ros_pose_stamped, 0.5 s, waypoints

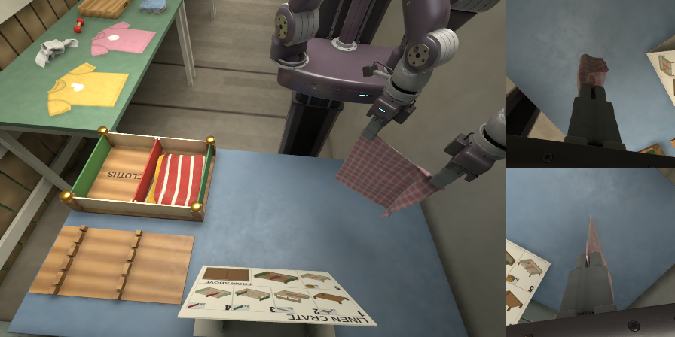R 350 41 1204, 0 -1 -100, -76 65 0, 2. L 469 188 1202, 0 0 -100, 77 -64 0, 2. Base. Camera 808 -234 1644, -56 -2 -83, -14 99 6
right_pose: {position: {x: 0.3497, y: 0.0410, z: 1.2041}, orientation: {x: 0.420, y: -0.908, z: 0.003, w: 0.004}}
right_gripper: {position: 0.0019}
left_pose: {position: {x: 0.4686, y: 0.1880, z: 1.2021}, orientation: {x: 0.907, y: 0.422, z: 0.002, w: 0.000}}
left_gripper: {position: 0.0021}
base: {forward: 0.0000, left: 0.0000, turn_left: 0.000}

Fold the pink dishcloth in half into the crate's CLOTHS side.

right_pose: {position: {x: 0.3501, y: 0.0419, z: 1.2041}, orientation: {x: 0.419, y: -0.908, z: 0.004, w: 0.005}}
right_gripper: {position: 0.0003}
left_pose: {position: {x: 0.4686, y: 0.1897, z: 1.2019}, orientation: {x: 0.907, y: 0.421, z: 0.001, w: 0.001}}
left_gripper: {position: 0.0000}
base: {forward: 0.0073, left: -0.0467, turn_left: -0.074}
